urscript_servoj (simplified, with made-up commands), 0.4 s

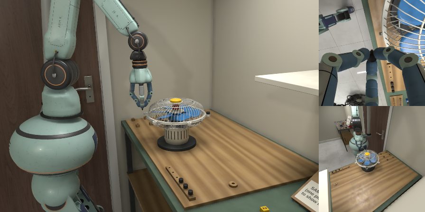R joints 19 1 137 2 36 22, 284 -101 216, 0 -1 -100, 73 -68 1, 8, tips 0 -12 146, 10 6 146, -11 6 147. Torso joints 307. Base. Camera 18 -1115 494, 31 91 -27, 94 -33 -3
servoj([0.3348, 0.0176, 2.3967, 0.0436, 0.6327, 0.3852])
rq_move(241)
set_thumb([0.000, -0.012, 0.146])
set_index([0.010, 0.006, 0.146])
set_middle([-0.011, 0.006, 0.147])
set_torso([0.307])
set_base([0.000, 0.000, 0.0000])

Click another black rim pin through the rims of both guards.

servoj([0.0891, 0.0910, 2.3643, 0.0195, 0.5928, 0.4357])
rq_move(235)
set_thumb([0.000, 0.007, 0.134])
set_index([-0.014, -0.008, 0.127])
set_middle([0.015, -0.009, 0.127])
